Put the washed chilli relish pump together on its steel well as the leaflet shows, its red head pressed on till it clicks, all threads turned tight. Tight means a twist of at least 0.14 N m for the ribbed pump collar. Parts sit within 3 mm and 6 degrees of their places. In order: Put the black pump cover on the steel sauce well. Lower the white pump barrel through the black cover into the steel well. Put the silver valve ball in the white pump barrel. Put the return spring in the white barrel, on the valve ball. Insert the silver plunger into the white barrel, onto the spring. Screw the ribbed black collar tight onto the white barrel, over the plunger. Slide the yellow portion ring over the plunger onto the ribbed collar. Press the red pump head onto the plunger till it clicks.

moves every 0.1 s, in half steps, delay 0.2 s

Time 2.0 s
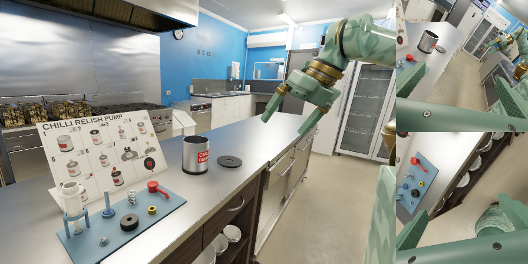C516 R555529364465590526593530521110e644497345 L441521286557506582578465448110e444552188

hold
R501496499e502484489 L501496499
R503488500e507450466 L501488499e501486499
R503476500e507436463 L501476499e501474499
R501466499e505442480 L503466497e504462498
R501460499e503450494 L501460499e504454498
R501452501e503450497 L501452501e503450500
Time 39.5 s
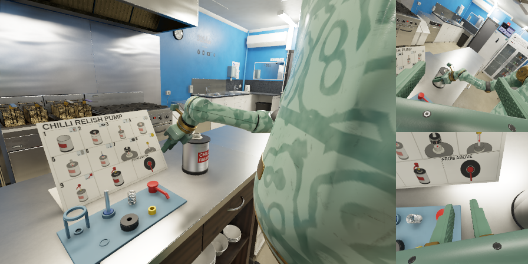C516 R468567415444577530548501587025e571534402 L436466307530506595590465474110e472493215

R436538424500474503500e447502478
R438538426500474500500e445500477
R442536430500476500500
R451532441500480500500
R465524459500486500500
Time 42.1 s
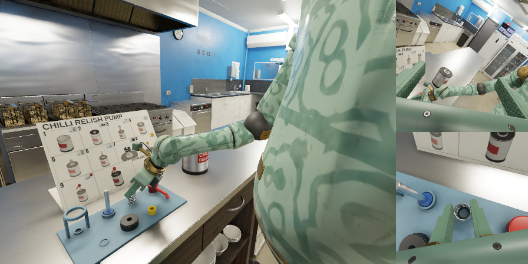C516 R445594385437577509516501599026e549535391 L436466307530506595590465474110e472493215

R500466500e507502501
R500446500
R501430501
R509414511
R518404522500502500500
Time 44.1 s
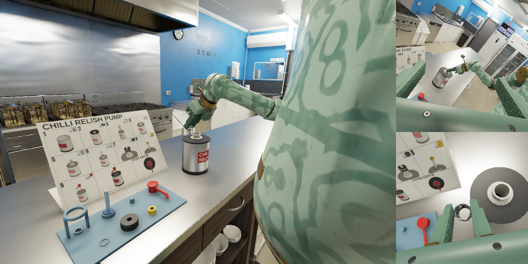C516 R493548436453577542569502573026e586528408 L436466307530506595590465474110e472493215

R538500538501514499500
R519502521
hold
R500500500500502500500
hold
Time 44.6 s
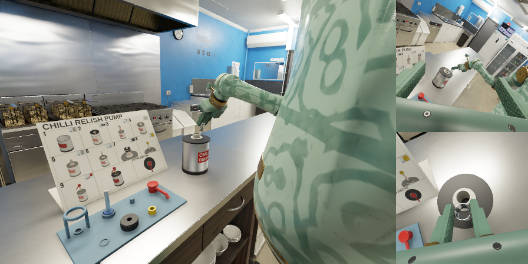C516 R504547447459578548577502563026e595525409 L436466307530506595590465474110e472493215

hold
R493502507496500496500
R486506517490500493500
R478512529485500489500
R473514535483498486500
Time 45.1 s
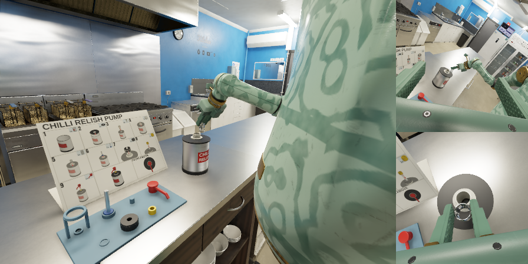C516 R503548448461580546578502562026e593525409 L437466307530506595590465474110e472493215

R477514528487498488500
R488510516493500493500
R493506507
R496504504
R497506503501500501500
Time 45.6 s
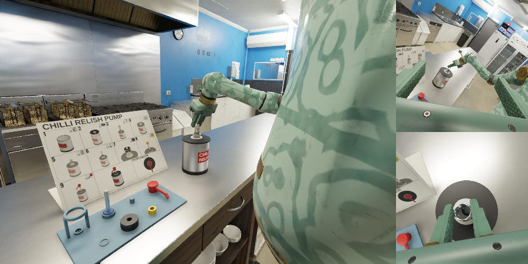C516 R497552455468587537578502563026e583522416 L436466307530506595590465474110e472493215

R500506500504500504500
R503506497510500510500
R505506494513500512500
R507508493516500512500e527516474
R505512494515500511500e526516472
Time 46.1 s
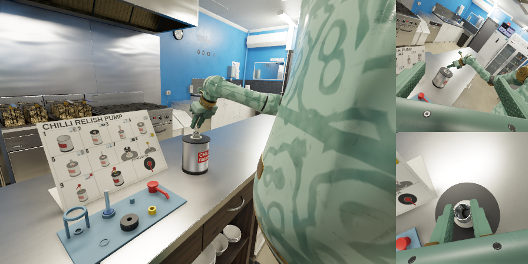C516 R497554455464584541578502563026e584523415 L436466307530506595590465474110e472493215

R503518497509500508500e516512480
R501522499503500503500
R501516499
R501506499
hold
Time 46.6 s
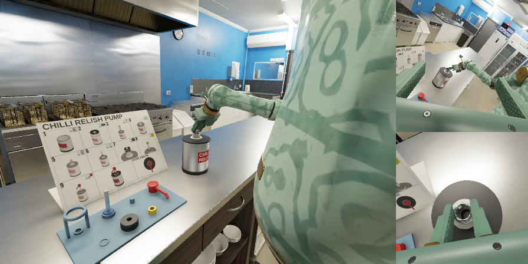C516 R498557454459578548578502563026e589526410 L436466307530506595590465474110e472493215

hold
R500498500500500500510
hold
hold
hold
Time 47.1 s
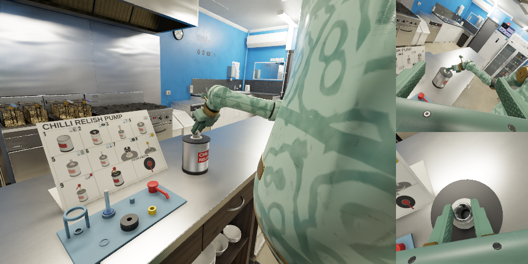C516 R498558454459578548578502563036e589526410 L436466307530506595590465474110e472493215

R501498499
R508488491
R511480480
R491482454500492500500
R468488429500484500500
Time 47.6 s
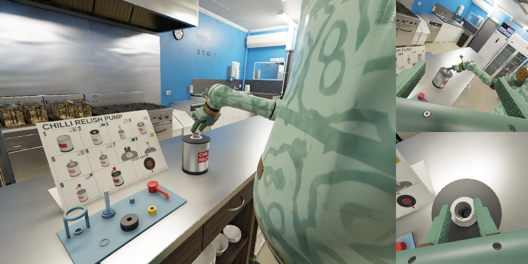C516 R499557453459578548578502563036e590526409 L436466307530506595590465474110e472493215

R448500418500478500500e471518487
R435510415501474501500e460522482
R430514416501474501500e456520483
R432514418500474500500e454518485
R433514416499474501500e451516482
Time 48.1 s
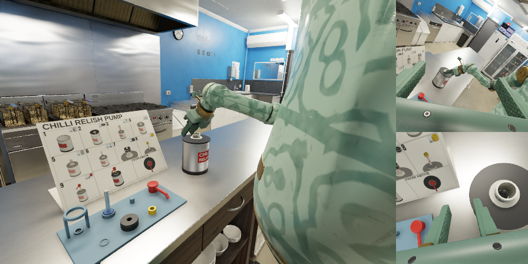C516 R487556433451577541566501575036e585529406 L436466307530506595590465474110e472493215

R433514416500474503500e451516482
R433516416501474501500e448514479
R432518415500476500500
R435516417500476500500
R436516416500476503520
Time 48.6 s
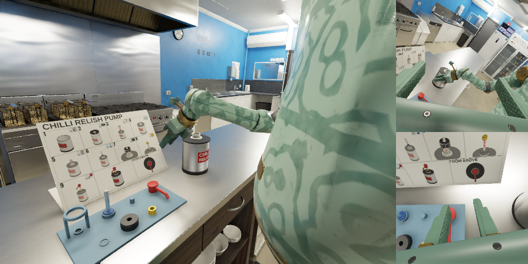C516 R468561411443577529546501589036e571534401 L436466307530506595590465474110e472493215

R436518416500474503500e447504475
R435520415500472500500e444502472
R435520417500474500500e442498474
R435520417499474501500e442496474
R439520419499474501500
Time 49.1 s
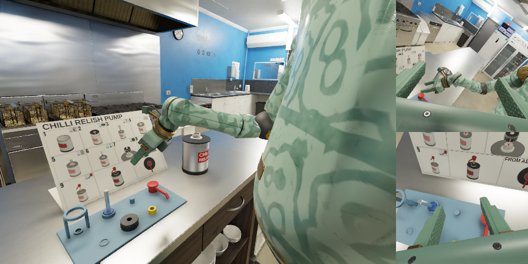C516 R450566389438577515524500597056e556536395 L436466307530506595590465474110e472493215

R444520426500476500500
R458514445501482501500
R475510466499488501500
R489506482
R497500494
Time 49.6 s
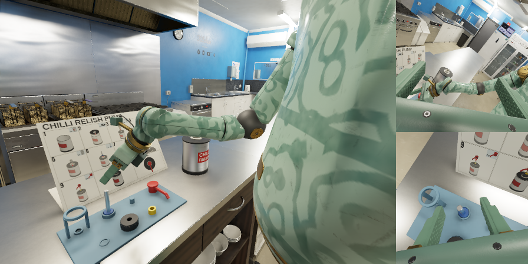C516 R435571370435576503505500600056e541533388 L436466307530506595590465474110e472493215

hold
hold
R497516503500500500476
R494534503
R493550502
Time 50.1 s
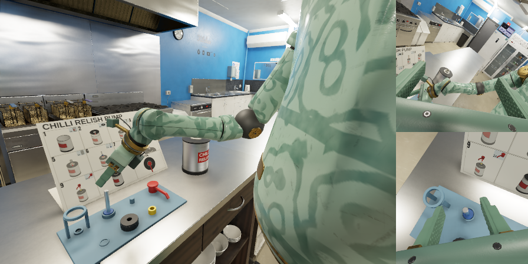C516 R434572369435576502503501600056e539533387 L436466307530506595590465474110e472493215

R496562502499500499500
R499556501e495502485
R500542500
R503526500
R503514500
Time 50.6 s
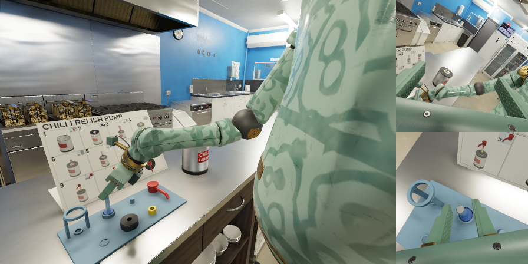C516 R433586369436577501503501600032e537533385 L436466307530506595590465474110e472493215

hold
hold
R500498500500500500468
hold
hold
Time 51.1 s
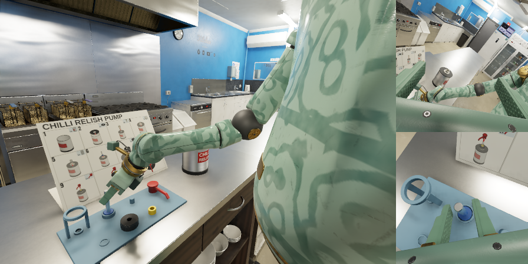C516 R433589369436577501503501600032e537533384 L436466307530506595590465474110e472493215

hold
R500496500
R500484500
R500468500
R503448500
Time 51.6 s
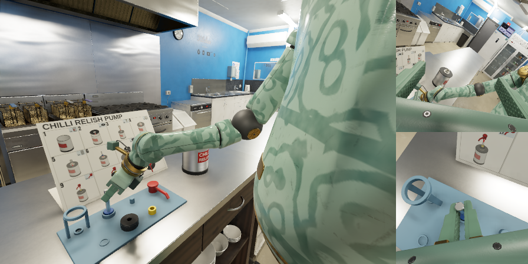C516 R433588369436577501503501600008e537533384 L436466307530506595590465474110e472493215

R503432503
R509418511
R518408519500502500500e513500521
R531412534500510500500e523504519
R544422549500518500500e529506519
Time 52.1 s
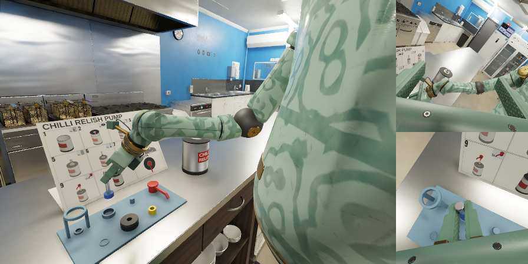C516 R434571371436577501503501600010e539532388 L436466307530506595590465474110e472493215

R553438563500524500500e539508520
R562452571500526500500e545508520
R565464577500526500500e549508521
R569470578499526499500e552506521
R569474578499526499500
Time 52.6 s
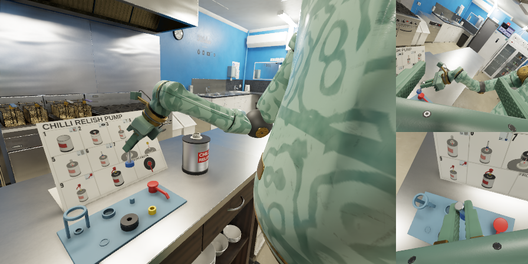C516 R448553386437576513521502598010e548534394 L436466307530506595590465474110e472493215

R572476581501526499500
R572478581501526499500
R571480580500526500500e553498516
R572482581499526499500e553496514
R574484582500526497500e556492516
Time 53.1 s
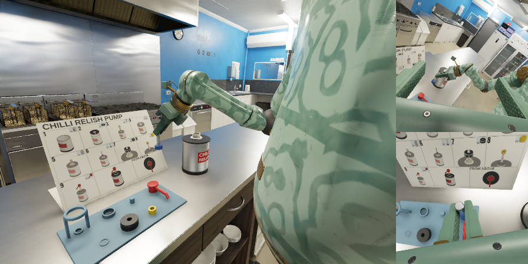C516 R467546406441577526543502590010e563534400 L436466307530506595590465474110e472493215

R572488581501526499500e554490515
R575490581500526500500e556490514
R575492581500528500500e554488512
R577494582500528497500e554486509
R574496579500526497500e550486505
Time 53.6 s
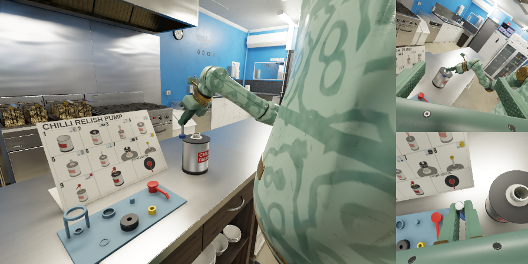C516 R487542428449577539562502578010e578532404 L436466307530506595590465474110e472493215

R568500574500524500500e547488503
R553500558500518500500e534490502
R535500536501512499500
R518500516
hold
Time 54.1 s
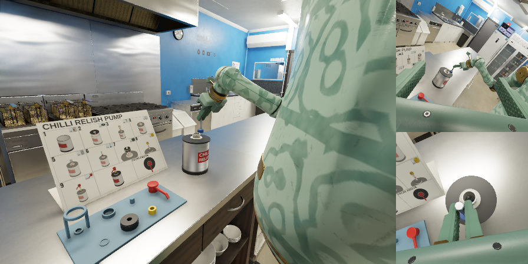C516 R503541445458577547577502564010e591528406 L437466307530506595590465474110e472493215

hold
hold
R490500510501502501500
R480502522503502503500
R473506529504500504500
R473510529504498504500
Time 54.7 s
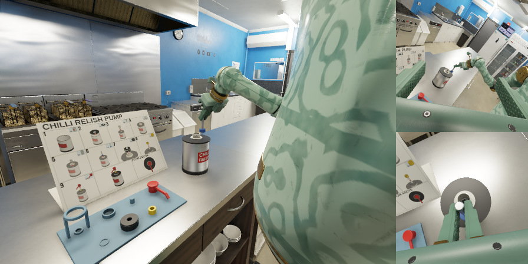C516 R504542447459577549578501563010e591528406 L437466307530506595590465474110e472493215

R484516520
R495520509
R500522500e502508489
R501522499
R501524499
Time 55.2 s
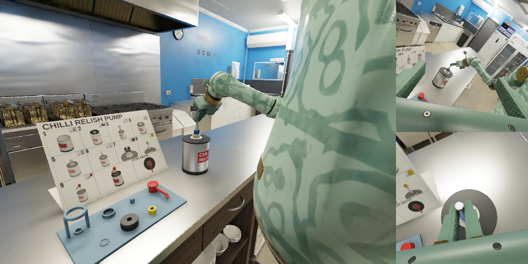C516 R498545454457575551578502563010e588527409 L436466307530506595590465474110e472493215

R501530499
R501530499
R501526499497500497500
R501524499
R501522499496500496500
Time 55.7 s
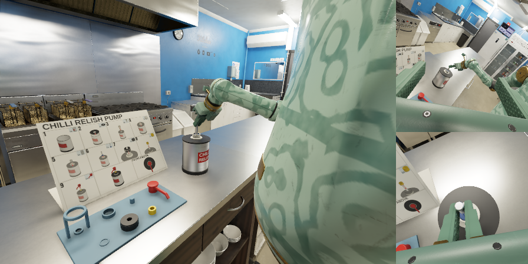C516 R498551453457574552578502563010e589528406 L437466307530506595590465474110e472493215

R501522499
R501524499
hold
hold
R503520500
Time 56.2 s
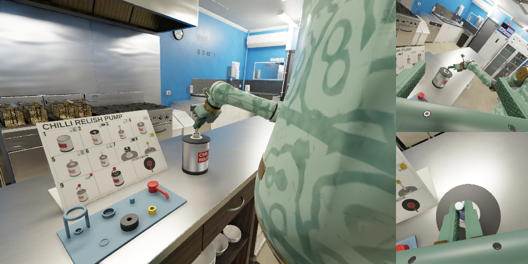C516 R498553453457574552578502563010e589528406 L437466306530506595590466474110e472493215

R503514500497500497500
R501508499
R500502500499500499500
hold
hold
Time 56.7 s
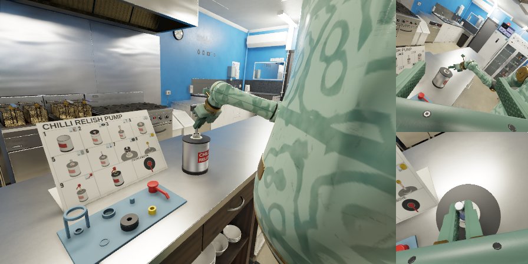C516 R498553453457574551578502563010e590528406 L436466307530506595590465474110e472493215

hold
R501502499499500499518
hold
hold
hold
R505492494
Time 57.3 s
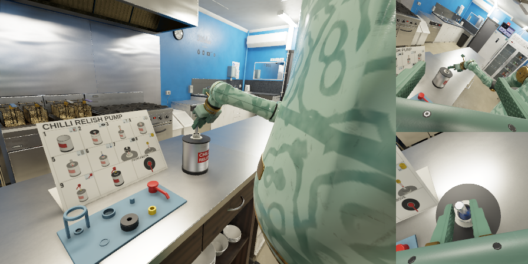C516 R498553453457575551578502563028e590528406 L436466307530506595590465474110e472493215

R514484485e511504488
R514482464499498499500
R508486436497492494500
R487498417495484487500
R464518406492476482500e459518489
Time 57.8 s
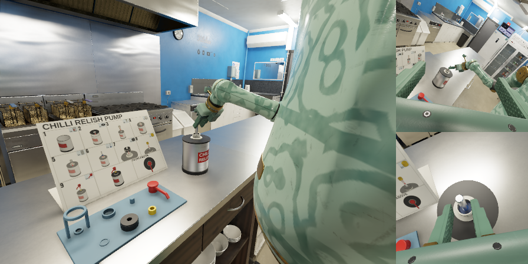C516 R500551451457575551578502563028e591529404 L436466307530506595590465474110e472493215

R448532406492474479500e441522487
R446536406492472479500e434522485
R446536406491472481500e431520480
R446536403491472481500e428518474
R447536404491474481500e428514469
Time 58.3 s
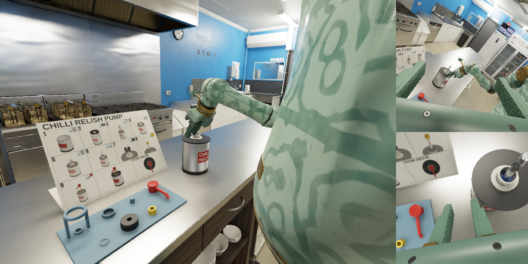C516 R491556426461584538563494578028e581534401 L436466307530506595590465474110e472493215

R447538407491474481500e429512467
R449538408491474481500e431508466
R450540410491474481500e431504463
R451542408491474481536e431500460
R451542408491474481500e429496462
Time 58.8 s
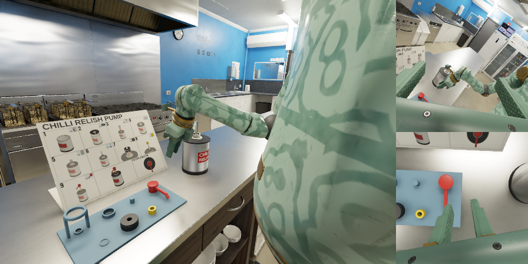C516 R476567400471593522540492591028e561537393 L436466307530506595590465474110e472493215

R451542408491472481500e426490462
R451544411491472481500e425482460
R454544414491472481500e424476459
R456544415491474481500
R462538429492478485500
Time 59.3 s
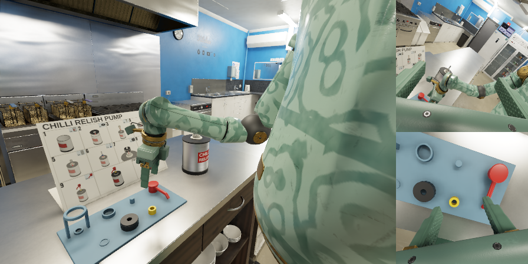C516 R463579376486599508515494599064e541535382 L436466307530506595590465474110e472493215

R471528449494484489500
R485516472496492493500
hold
R501500499
R501500501499500501500
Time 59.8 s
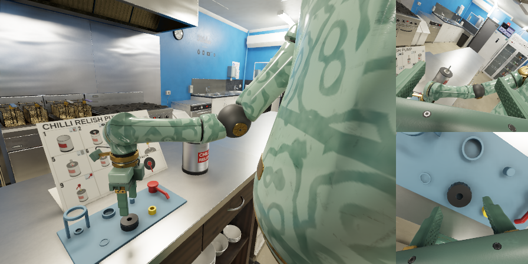C516 R453588360499600501497499600064e525528373 L436466307530506595590465474110e472493215

hold
hold
R501512499
R501526499
R500544500497498500500
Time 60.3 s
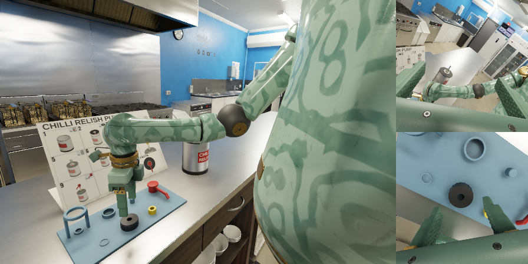C516 R453588360499600500497500600064e525528373 L436466307530506595590465474110e472493215

R499554499
R500544500
R501528501
R500516500
R500510500
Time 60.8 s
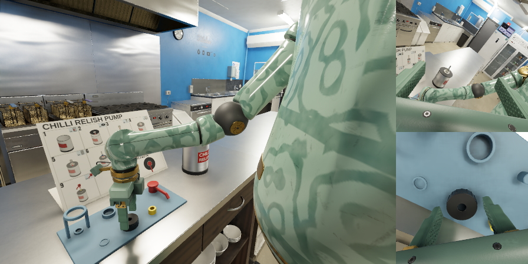C516 R453599359499600499496501600064e523526372 L436466307530506595590465474110e472493215

hold
hold
R501498499500500500460
R503498500500500500460
R500500500500500500460
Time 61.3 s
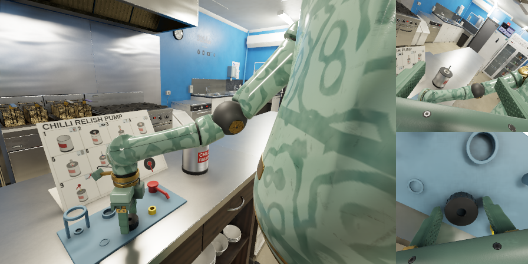C516 R453602359499600499496501600064e522526372 L436466307530506595590465474110e472493215

R500500500500500500490
R500496500500500500490
R500484500500500500490
R501464501
R503436503
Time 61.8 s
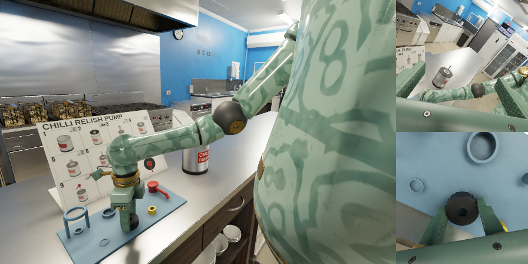C516 R453602359499600499496501600046e522526372 L436466307530506595590465474110e472493215

R507414507
R510402515
R514400526
R521402539500508497500e514508502
R527410550500516497500e514510494
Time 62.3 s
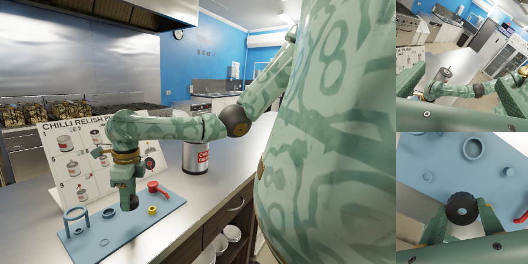C516 R454583361498600499496501600046e526528375 L436466307530506595590465474110e472493215

R536420561500524497500e515512495
R541430571500528497500e516506518
R543442581501530499500e520494573
R543450586500530500500e527474632
R546460589499528499500e537456654
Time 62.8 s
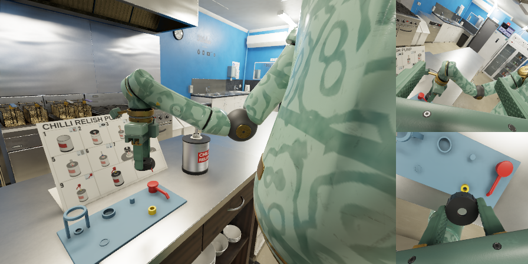C516 R462561375498600498512502599046e531531377 L436466307530506595590465474110e472493215

R551462592497528497500e545442648
R554464591497528497500e553434631
R554468591499528499500e558430614
R551472592499528499500e560432594
R553474593499528499500e563442573
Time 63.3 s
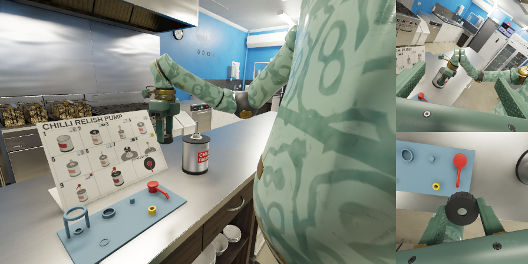C516 R475549398498600499537502593046e542520412 L436466307530506595590465474110e472493215

R553478593499528499500e563458550
R553482593499528499500e562468536
R553486593500528497500e560470529
R551488592501528499500e555472523
R551492592501528499500e553474519
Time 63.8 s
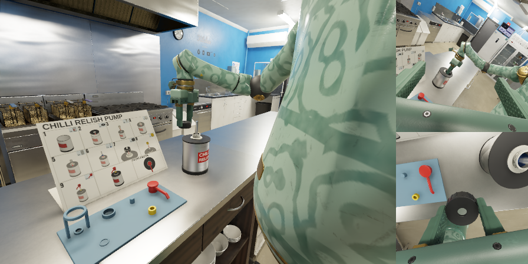C516 R489543423498600498559503581046e559507430 L436466307530506595590465474110e472493215

R550496585500524500500e547478514
R538498565500518500500e533484509
R524500542501512499500e517490505
R512500519501506499500e507496501
hold
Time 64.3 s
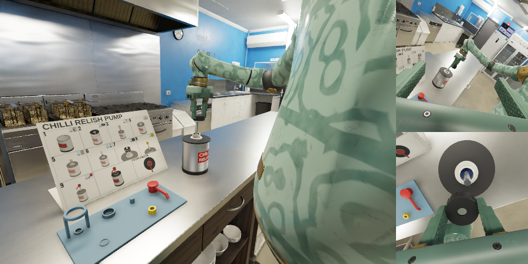C516 R502541445498600498576503565046e572500434 L436466307530506595590465474110e472493215

hold
hold
R490502510
R479510519501500501500
R478524521
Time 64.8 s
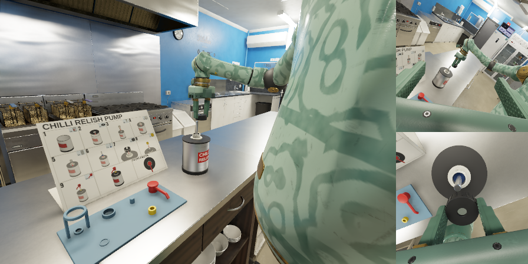C516 R503541448499600499578502563046e573500434 L436466307530506595590465474110e472493215

R484536515
R492534509503500500500
R500530503
R503534500
R503544497
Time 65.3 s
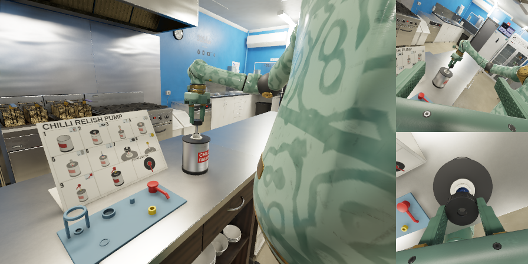C516 R499548452499600500578501563046e568505432 L436466307530506595590465474110e472493215

R500542500e498528482
R500536500500498500500
R500522497500486500500
R501506499501476501500
R503502497500470500500
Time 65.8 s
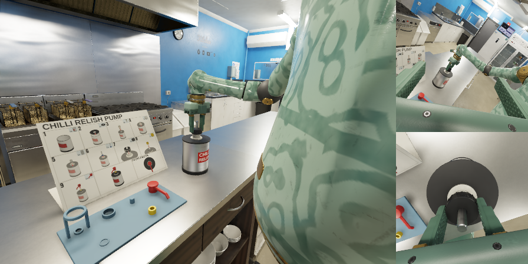C516 R499558452499600500577501564046e567511428 L436466307530506595590465474110e472493215

R503504497500468500500
R501504499500468500500
R501506501499470499500
R500506500499468499500
R501508499499468499500e497508494
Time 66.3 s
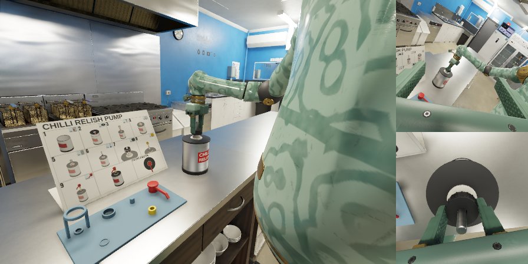C516 R499559452498600501556501583046e568511427 L436466307530506595590465474110e472493215

R500508497500468500500e498510493
R501510496499470499500
R501514496499482499500
R503510497499494499500
R504508498
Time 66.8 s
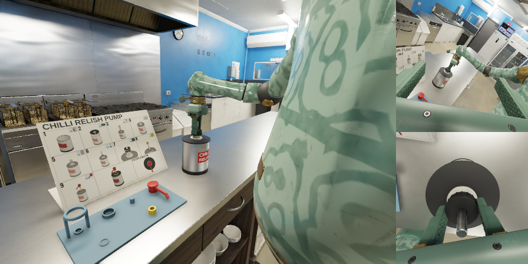C516 R499560452498600500531500595046e567512427 L436466307530506595590465474110e472493215

R504510498
hold
hold
R504510498499544499500
R504510498499590499500
